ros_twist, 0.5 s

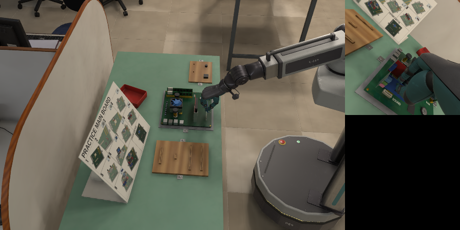R 559 387 82, 8 5 -100, 91 40 9, 0, tips 15 41 120, 22 52 120, 6 51 122, -8 29 64, -17 31 56. Base. Camera 191 1525 1228, 31 -63 -71, -90 -43 0

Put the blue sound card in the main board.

twist: {linear: {x: -0.001, y: 0.003, z: -0.022}, angular: {x: -0.02, y: -0.02, z: -0.03}}
gripper: {position: 0.000}
thumb: {thumb_x: 0.000, thumb_y: 0.000, thumb_z: 0.000}
index: {index_x: 0.000, index_y: 0.000, index_z: 0.000}
middle: {middle_x: 0.000, middle_y: 0.000, middle_z: 0.000}
ring: {ring_x: 0.000, ring_y: 0.000, ring_z: 0.000}
little: {little_x: 0.000, little_y: 0.000, little_z: 0.000}
cmd_vel: {linear: {x: 0.000, y: 0.000}, angular: {z: 0.000}}
